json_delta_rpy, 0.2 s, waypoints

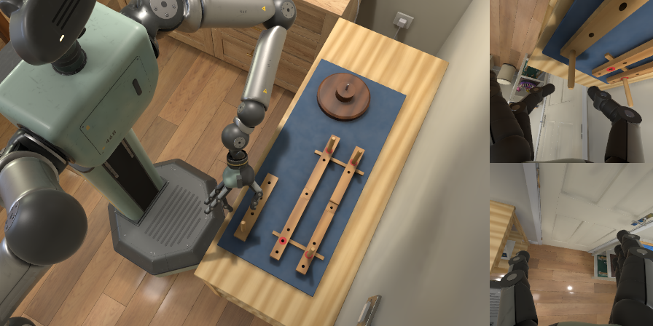R 446 -491 455, 74 -11 -67, 17 -92 34, 126, tips 0 -75 145, 23 74 147, 0 74 147, -23 74 147. L 412 42 148, 36 -50 -79, 81 59 0, 50, tips 0 34 145, 23 -102 130, 0 -33 146, -23 -101 130. Base. Camera 614 -245 1417, -19 30 -93, 86 51 -1

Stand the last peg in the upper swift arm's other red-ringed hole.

{"right": {"position": {"x": 0.4, "y": 0.0, "z": -0.2}, "rotation": {"roll": 0.0, "pitch": -0.1, "yaw": 0.0}}, "left": {"position": {"x": 8.3, "y": -10.3, "z": -15.1}, "rotation": {"roll": -0.2, "pitch": 0.1, "yaw": 0.7}, "grip": 0.32, "thumb": {"thumb_x": 0.0, "thumb_y": -5.0, "thumb_z": 0.0}, "index": {"index_x": 0.0, "index_y": -0.1, "index_z": 0.6}, "middle": {"middle_x": 0.0, "middle_y": 5.0, "middle_z": 0.0}, "ring": {"ring_x": 0.0, "ring_y": -1.2, "ring_z": -1.3}}, "base": {"forward": -0.2, "left": 0.1, "turn_left": 0.0}}
